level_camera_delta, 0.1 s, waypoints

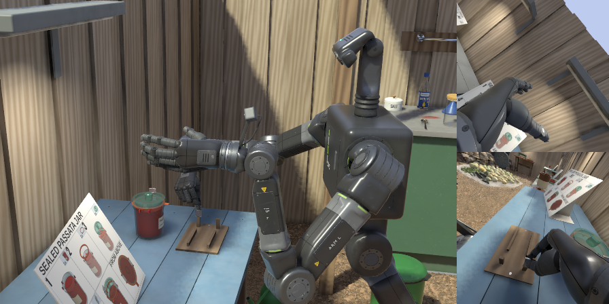R -95 762 1723, 31 94 -16, -29 -7 -95, 0, tips 15 36 125, 17 50 125, 7 43 65, -10 41 58, -21 40 53. L -131 343 1159, -69 -10 72, 73 -2 69, 96, tips 15 12 123, 21 -106 124, 4 -106 125, -13 -107 122, -28 -104 102. Base. Camera 1692, 0 31 95, 100 -2 0

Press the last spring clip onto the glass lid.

R498471500500514500501t501513495i501494497m500500498r500500499l500500499 L501500500500500500500 B500499500
